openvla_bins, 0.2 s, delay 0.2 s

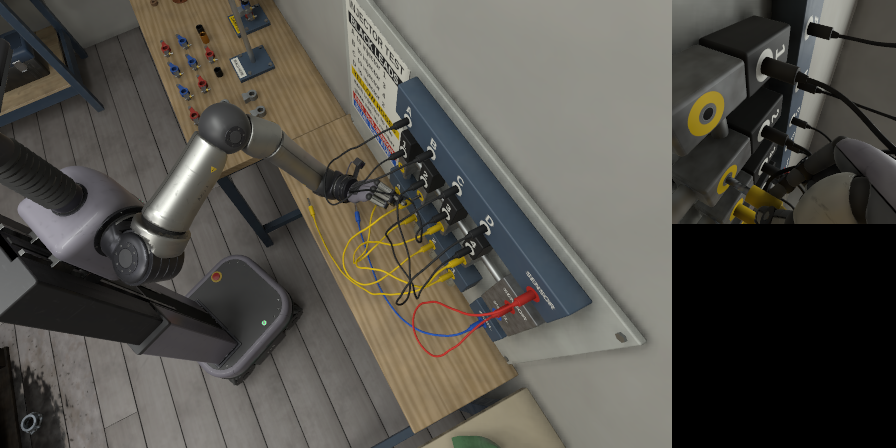R 138 -44 829, 88 47 -2, 6 -16 -99, 2, tips 13 29 104, 13 50 105, 6 38 54, -8 36 48. Base. Camera 1819, -8 -38 -92

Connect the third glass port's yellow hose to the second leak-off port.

130 127 128 108 138 126 0 128 128 128 128 128 128 128 128 128 128 128 128 128 128 128
